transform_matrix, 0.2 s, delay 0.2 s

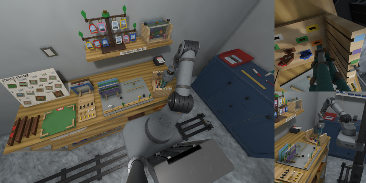R 431 -282 77, -8 20 -98, -97 -23 3, 11. Camera 5 145 864, 51 -18 -84, -34 -94 0
matrix: 0.219 -0.972 -0.081 0.431 -0.953 -0.231 0.198 -0.282 -0.211 0.034 -0.977 0.077; gripper: 0.011

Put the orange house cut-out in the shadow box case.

matrix: 0.224 -0.972 -0.076 0.432 -0.953 -0.235 0.193 -0.281 -0.206 0.030 -0.978 0.067; gripper: 0.000
